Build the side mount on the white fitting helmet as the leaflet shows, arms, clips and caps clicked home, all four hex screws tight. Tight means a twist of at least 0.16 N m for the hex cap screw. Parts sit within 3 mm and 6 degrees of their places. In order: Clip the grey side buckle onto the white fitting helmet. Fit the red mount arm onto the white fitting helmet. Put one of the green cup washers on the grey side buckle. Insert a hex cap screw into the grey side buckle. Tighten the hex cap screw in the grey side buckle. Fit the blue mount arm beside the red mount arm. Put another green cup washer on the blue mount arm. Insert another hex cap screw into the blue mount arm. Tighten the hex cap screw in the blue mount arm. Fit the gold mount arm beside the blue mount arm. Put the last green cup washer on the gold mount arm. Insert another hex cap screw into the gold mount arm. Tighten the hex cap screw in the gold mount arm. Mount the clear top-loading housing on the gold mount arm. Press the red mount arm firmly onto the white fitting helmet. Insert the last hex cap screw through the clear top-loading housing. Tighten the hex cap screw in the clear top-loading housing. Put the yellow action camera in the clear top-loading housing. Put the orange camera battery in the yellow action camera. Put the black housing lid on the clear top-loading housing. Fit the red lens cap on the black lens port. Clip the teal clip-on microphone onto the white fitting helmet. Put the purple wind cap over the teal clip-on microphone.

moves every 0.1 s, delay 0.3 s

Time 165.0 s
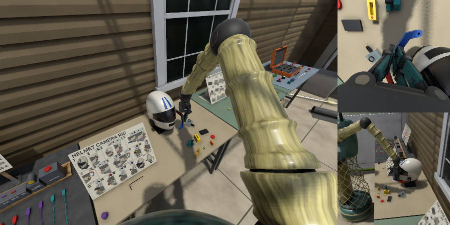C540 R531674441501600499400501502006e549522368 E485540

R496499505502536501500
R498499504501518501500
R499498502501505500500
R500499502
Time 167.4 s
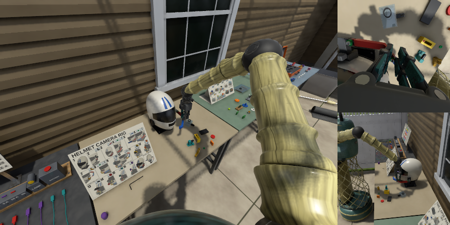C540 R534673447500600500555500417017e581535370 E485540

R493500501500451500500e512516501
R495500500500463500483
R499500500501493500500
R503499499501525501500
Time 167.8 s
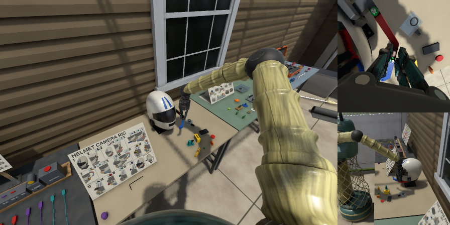C540 R531673448500600499599500484017e587542371 E485540

R505499498500545501500
R505500497500553500500e490486499
R505499496500555500500
R504499495500556500500
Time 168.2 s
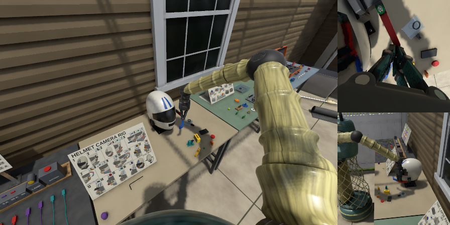C540 R531673448499600500598501479007e588544371 E485540

R503499494500555500500
R501499494500554500500
R500499493500556500500
R498499493500557501500
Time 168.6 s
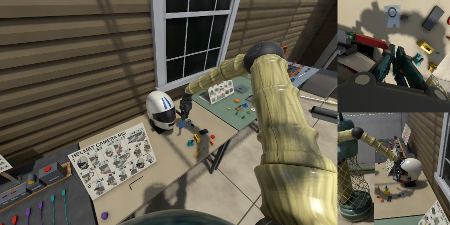C540 R534674446500600500549501413006e583537370 E485540

R497499494500557501500e471484498
R495499495500558500500e467486498
R494498496500558500500e463487498
R493499497500557500500
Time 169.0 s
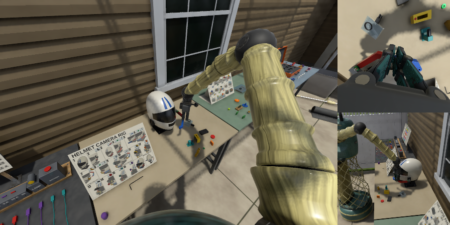C540 R534674443499600501467501406006e572528370 E485540

R492499499500557501500
R491499500501558501500
R492499502501558500500
R492499503501558500500
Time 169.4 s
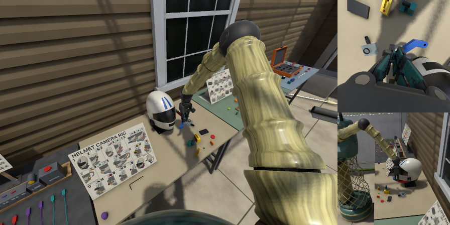C540 R532674441500600500406500466006e556523369 E485540

R493499504501552500500
R495499505501545501500
R497499504501529501500
R499499502501512500500
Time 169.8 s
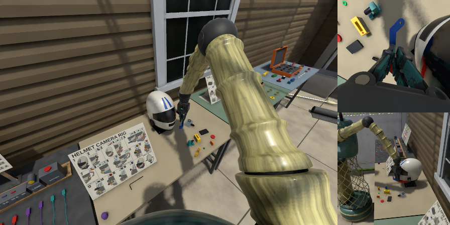C540 R529674441501600499409501541006e539521367 E485540

hold
hold
R502498500500482500510
R503498498500464500500
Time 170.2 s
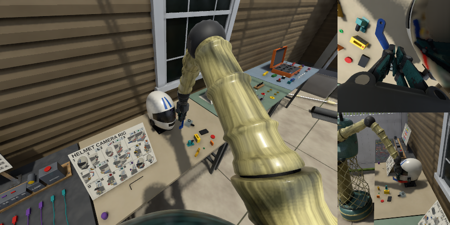C540 R528674442501600499437501578006e530522366 E485540

R505499498500452500500
R507500497500445500500e541499504
R507500498500442500500e544501504
R507500499500442500500e542503503
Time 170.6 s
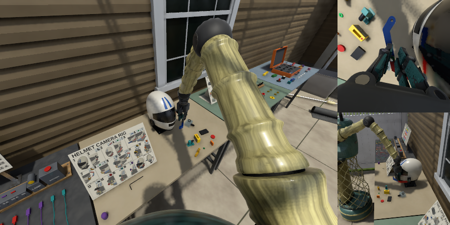C540 R529673441501600500414501551017e534521367 E485540

R507500501500443499500e540507503
R506500503500442499500e540510503
R505499505500442500500
R504500505499444500500
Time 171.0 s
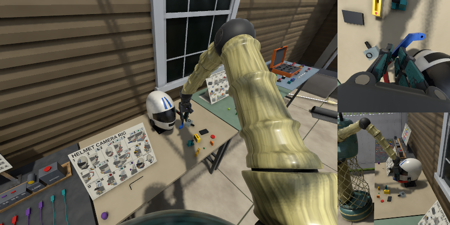C540 R532673441500600500406500466017e552522368 E485540

R503500506500443499500
R501499507500443500500
R499500506500444500500
R498500506500444500500
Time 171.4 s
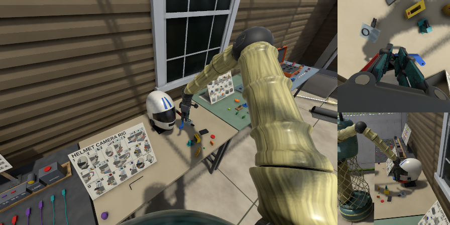C540 R534673443500600500466500406017e569527369 E485540

R496500506500445500500
R495500505500445500500
R494500504500444500500e517519501
R494500503500446500500e515518501
